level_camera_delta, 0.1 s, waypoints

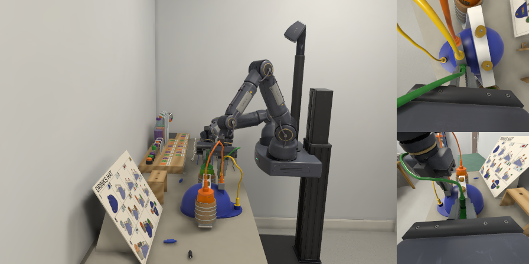R 49 473 1528, -5 31 -95, -100 0 5, 12. L 109 495 1407, -10 96 -28, -94 0 35, 12. Base. Camera 648, 0 22 98, 100 -2 0

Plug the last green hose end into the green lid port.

R499500499500500500488 L499501499502500498488 B500499500
